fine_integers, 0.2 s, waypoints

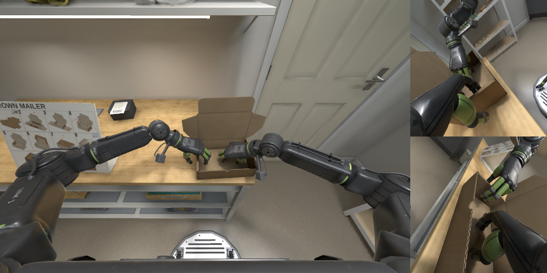R 436 -119 878, 23 -3 -97, 26 97 3, 50, tips 13 16 123, 23 81 125, 6 80 125, -10 40 65, -22 40 58. L 418 31 905, 1 -13 -99, 2 99 -13, 51, tips 15 -13 124, 23 -79 125, 6 -79 125, -10 -40 61, -22 -40 55. Base. Head 0 48. Camera 96 1 1423, 67 0 -74, 0 -100 0
43572,-11890,87760,3844,28873,49,4958,1266,1608,12336,2274,8138,12461,592,7996,12515,-958,4025,6452,-2150,3968,5825,41784,3104,90520,232,31265,-2099,5060,1497,-1336,12443,2338,-7908,12514,622,-7883,12503,-970,-4047,6094,-2180,-3979,5536,0,0,0,-15,8369

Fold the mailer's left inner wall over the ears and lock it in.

43417,-12585,85718,3859,29017,-500,5119,1493,1454,12401,2391,8157,12558,591,8009,12515,-965,4019,6372,-2132,3970,5834,41891,3083,90400,232,31297,-2092,5175,1490,-1303,12445,2331,-7944,12508,618,-7939,12499,-970,-4047,6494,-2080,-3879,5936,-5,13,3,-17,8364
